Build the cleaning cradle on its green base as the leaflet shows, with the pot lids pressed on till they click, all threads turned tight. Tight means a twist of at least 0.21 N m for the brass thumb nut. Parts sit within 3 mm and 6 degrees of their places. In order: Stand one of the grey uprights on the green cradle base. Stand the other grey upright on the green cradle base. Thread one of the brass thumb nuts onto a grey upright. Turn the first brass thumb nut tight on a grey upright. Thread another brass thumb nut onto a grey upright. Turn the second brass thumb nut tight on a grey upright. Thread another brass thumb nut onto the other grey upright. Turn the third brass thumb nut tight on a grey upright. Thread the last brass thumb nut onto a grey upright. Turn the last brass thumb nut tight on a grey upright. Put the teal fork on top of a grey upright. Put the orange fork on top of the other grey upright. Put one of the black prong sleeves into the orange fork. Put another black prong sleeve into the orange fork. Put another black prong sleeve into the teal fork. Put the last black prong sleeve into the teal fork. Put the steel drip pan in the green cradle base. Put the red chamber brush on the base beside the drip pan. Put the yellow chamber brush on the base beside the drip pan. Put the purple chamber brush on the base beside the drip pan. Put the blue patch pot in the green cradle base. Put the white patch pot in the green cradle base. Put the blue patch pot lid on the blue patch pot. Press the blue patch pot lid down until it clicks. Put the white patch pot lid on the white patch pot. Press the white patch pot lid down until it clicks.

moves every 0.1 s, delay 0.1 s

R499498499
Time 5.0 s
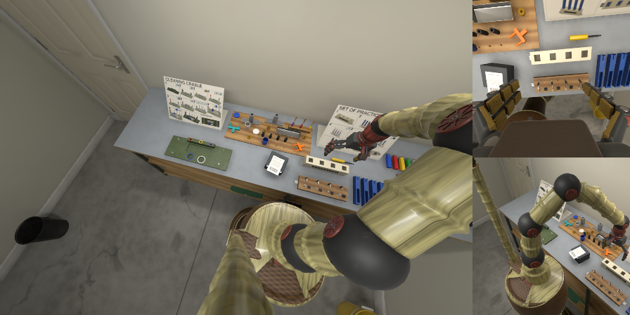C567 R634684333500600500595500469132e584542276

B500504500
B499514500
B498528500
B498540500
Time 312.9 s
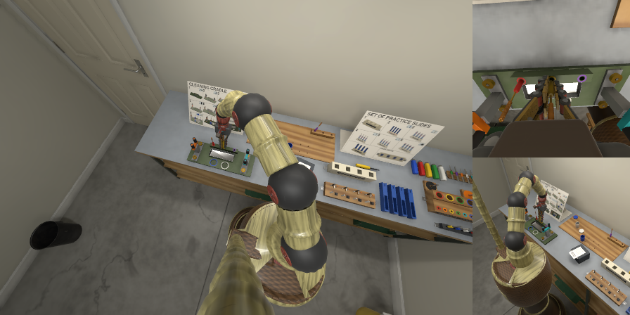C567 R480733376494597476596499473010e512591326

hold
hold
hold
hold
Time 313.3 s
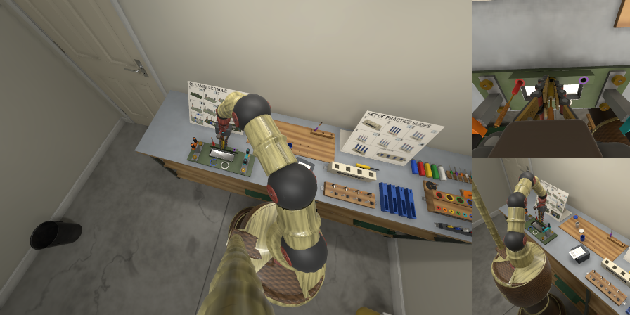C567 R480735376493597477596500474009e512592327

hold
R501515494500501499504
hold
hold
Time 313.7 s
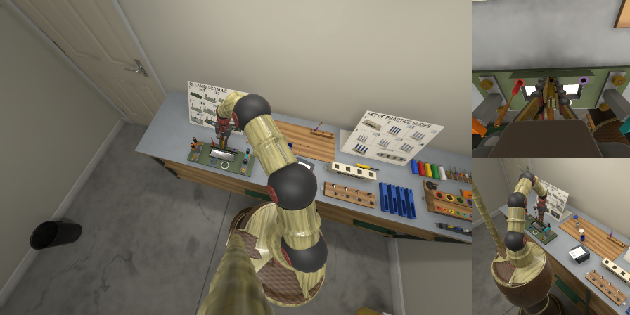C567 R480735376493597477597500474009e512592327

R501505494
R501496494
R501488494
R501481495
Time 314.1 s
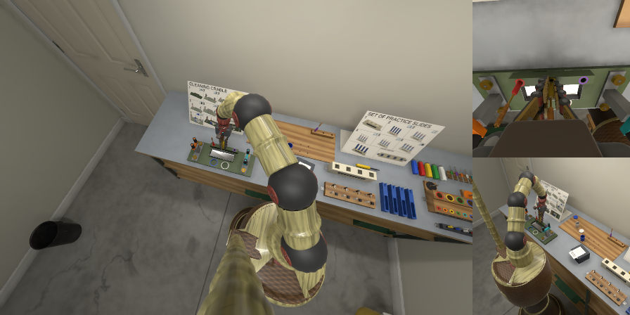C567 R481734374494597477596500473009e513590324

R502485496
R502497497
hold
hold
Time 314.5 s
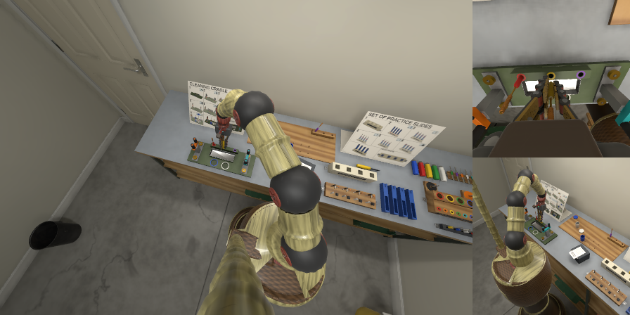C567 R481730373494597477596499473009e514587323

hold
hold
R501498497
hold
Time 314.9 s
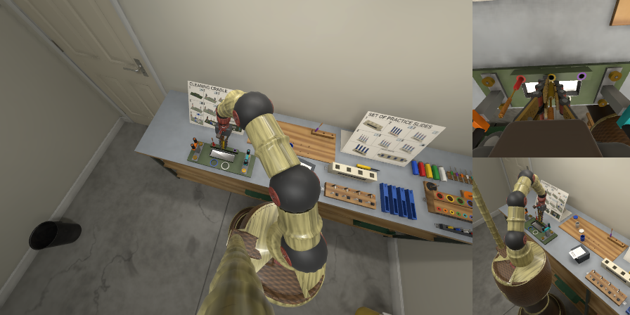C567 R481731373494597476596499473009e514587322

R501498497
R501498497
hold
hold
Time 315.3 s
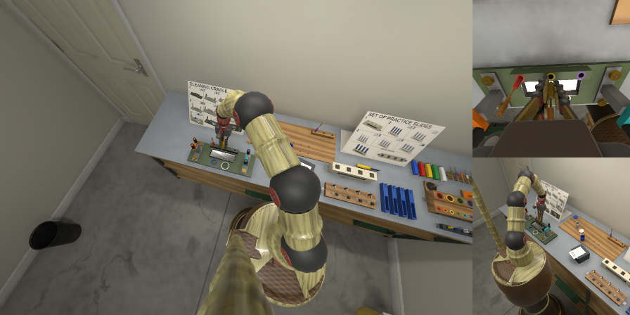C567 R481731372494597477596499473009e514587322

hold
R501501498508500498500
R501503497515500496500
R500504496515500496500
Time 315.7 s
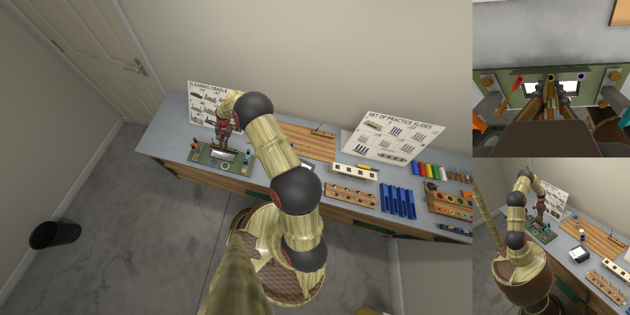C567 R481732372496598483596499473009e513586321

R499505496510500498500
R500510499505500499500
R501514500
R501518500
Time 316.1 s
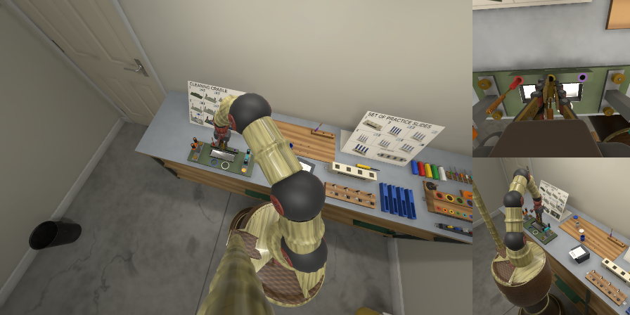C567 R481734373499600495596500473009e511583318

R501524500
R501523500
hold
hold
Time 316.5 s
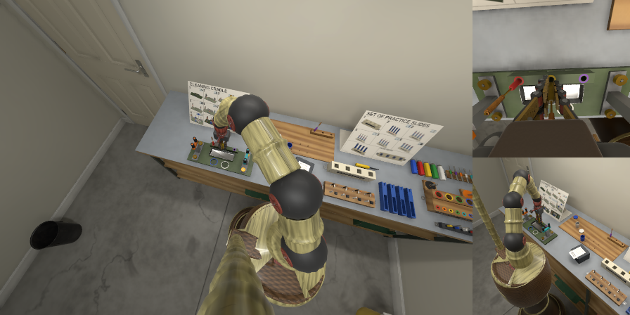C566 R479736376498600497596501473009e509585322

R502512500
R502502500
R502492500
R502485500
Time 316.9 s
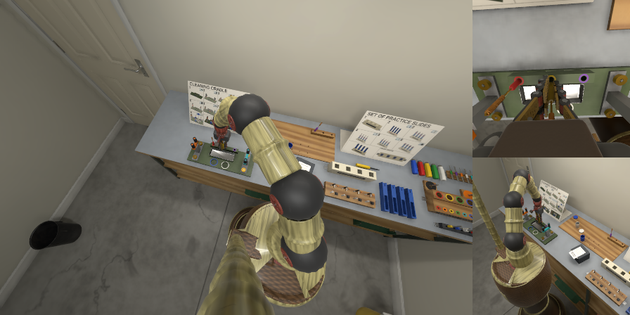C567 R481735373499600495596500473009e511583318

R503487497
R502494494
R501500495
hold
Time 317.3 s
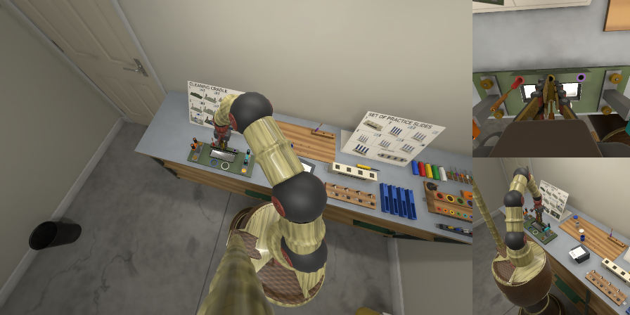C567 R481732372499600495596500473009e511581316

hold
hold
hold
hold
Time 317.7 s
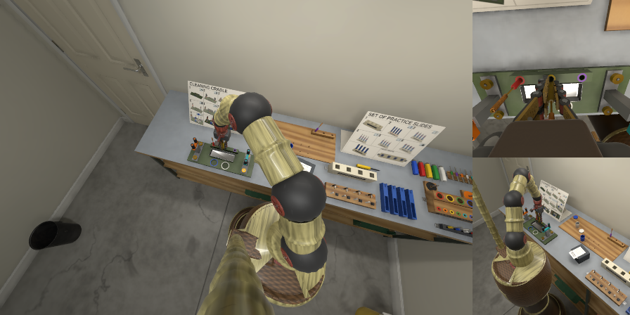C567 R481733372499600495596500473009e511581316

hold
R501498499
hold
hold
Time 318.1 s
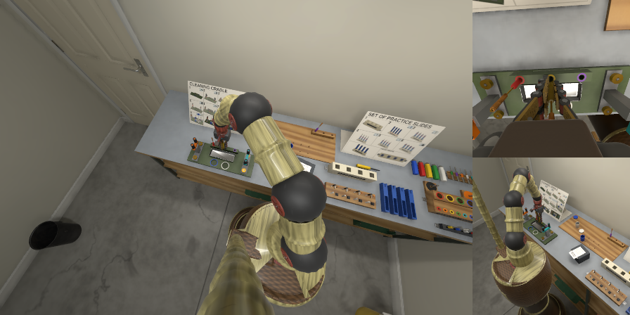C567 R481733372499600495596500473009e511581316

hold
R500502500497500501500
R500506500494500502500
R501512500494500502500
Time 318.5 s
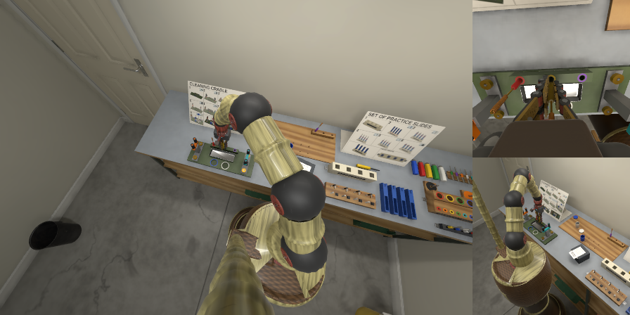C567 R481734373498600491596500473009e512584319

R501515499
R501520498
R501526498
R501527498
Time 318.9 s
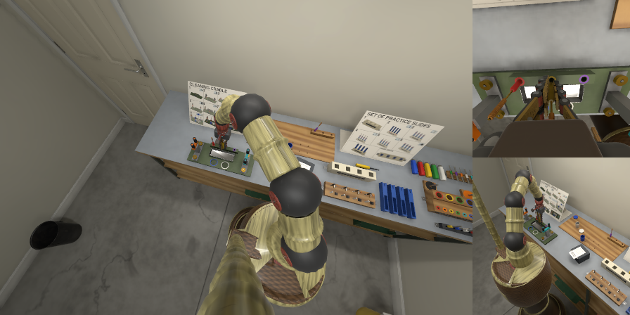C566 R479735376496600491596502473009e510587324

R499501503500500500500
hold
hold
hold
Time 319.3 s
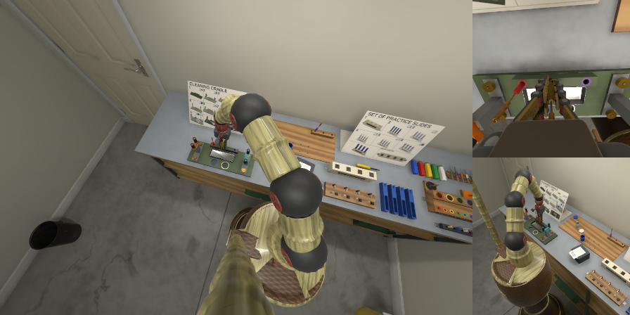C567 R480735374496599491596502473009e512585319

hold
hold
R502500495
R502499496
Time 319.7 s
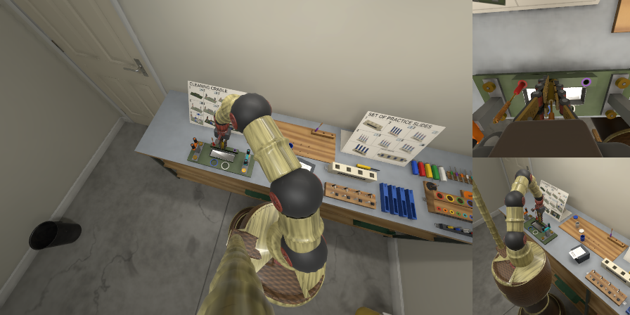C567 R480735374496600492596502473009e512585319

R503497496
R506492496500500498500
R510489495501500495500
R517490494502500490500
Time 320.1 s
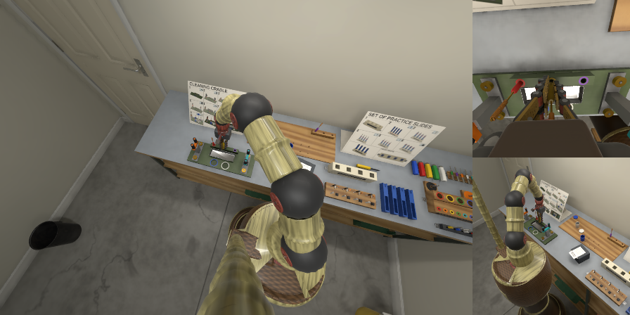C567 R482734373497600492596500473009e512584318

R522496492503500488500
R520501493503499489500
R514504495502499492500
R507505497
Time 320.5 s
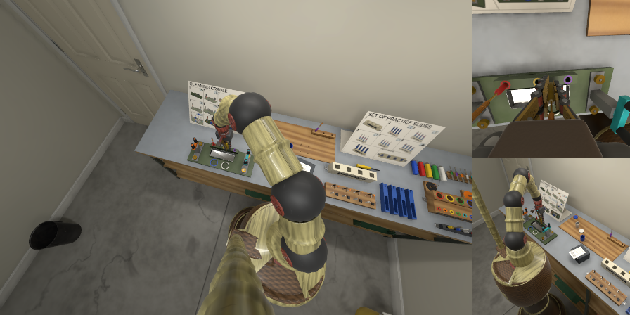C567 R489733371512599495595487473009e510582316

R503505498500500499510
R501502499500500500507
hold
hold
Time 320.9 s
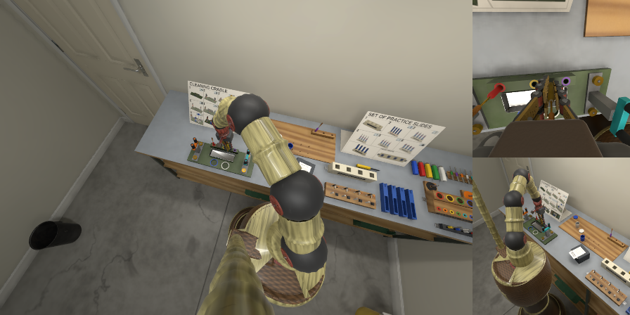C567 R490735371514599495595486473009e510583317

R501500498
hold
R501498499
R500490499
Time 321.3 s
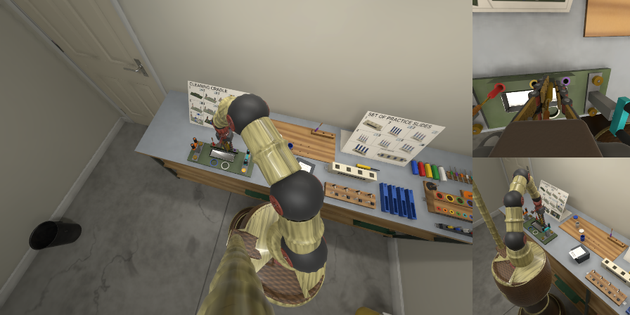C567 R490735371514599495595486473016e510583317

R498481499
R497475499
R498477499500500500491
R500486499500500500500
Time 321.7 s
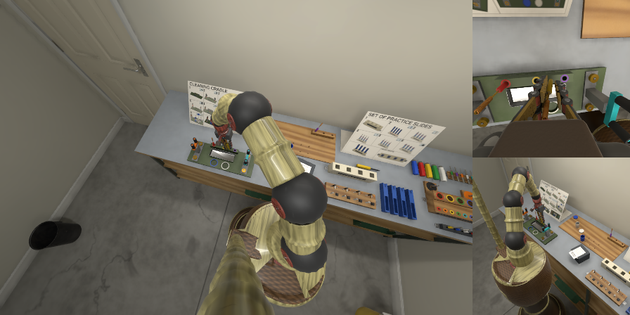C567 R489728371514599496595486473016e511579314

hold
R500499499
R500499499
hold
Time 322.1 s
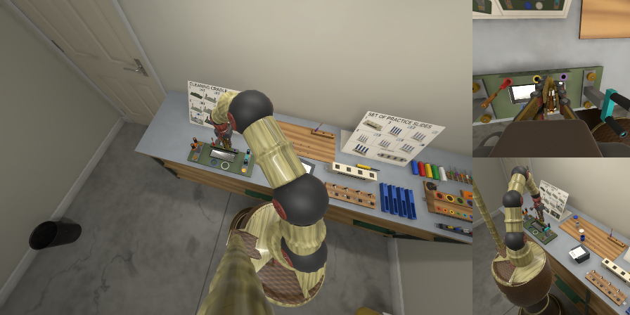C567 R489726371514599495595486473010e511577314

hold
R501499498500500500497
R501499498500500500497
R501499498500500500497
R501499498500500500497
R501499498500500500497
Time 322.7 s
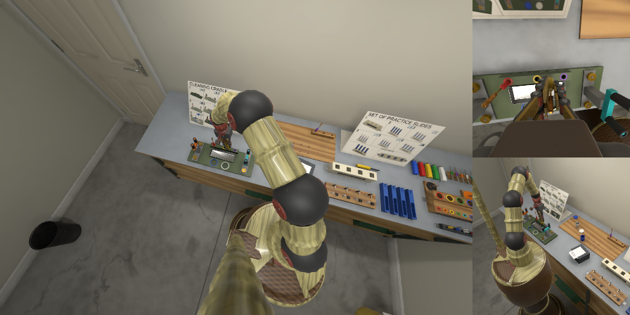C567 R489726371514599496595486473009e511577314

R501499498500500500497
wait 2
R499492499500500501500
R496487500501500503500
R489487504502500507500
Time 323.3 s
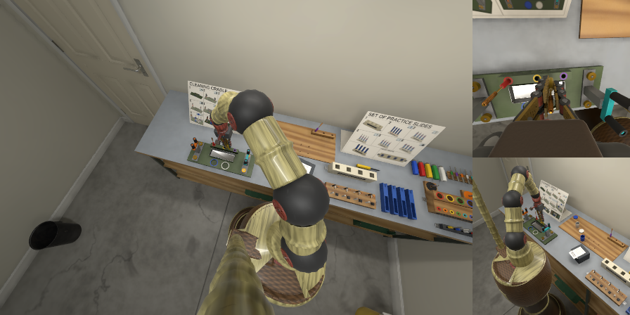C567 R488725371513599496595486473009e511577313

R484494505503500509500
R485500505502500509500
R490503503502500506500
R496502501
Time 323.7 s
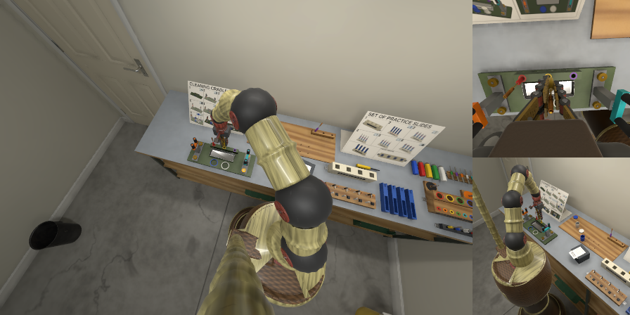C567 R483723374502600499596498473009e512574313

hold
R500498498500500501500
hold
hold
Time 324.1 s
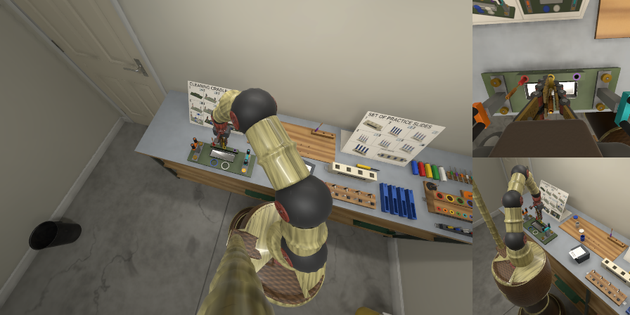C567 R482724374500600499596500473009e513575313

R501498499
hold
R500500499
R500505499
R500510498
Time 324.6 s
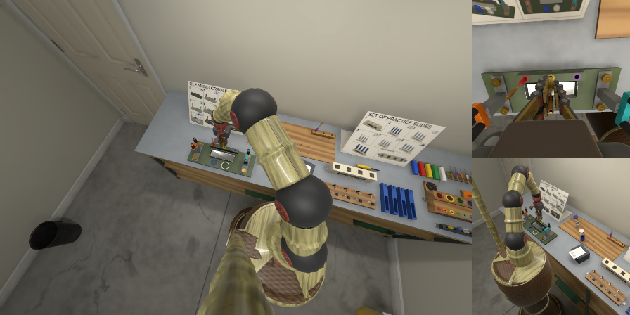C567 R482725374500600499596500473009e513575313

R501513499
R501514499
R501515498
R501511498
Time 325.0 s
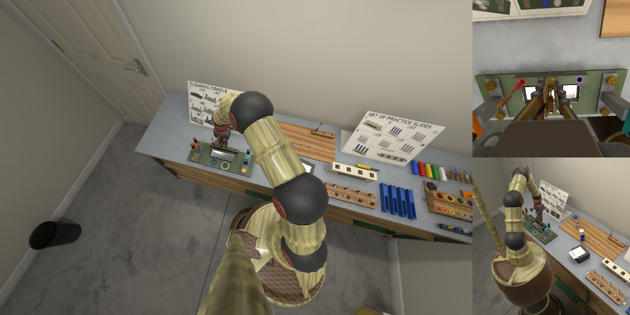C567 R482731374500600499596499473009e512579315

hold
hold
R501499499500500500517
hold
hold
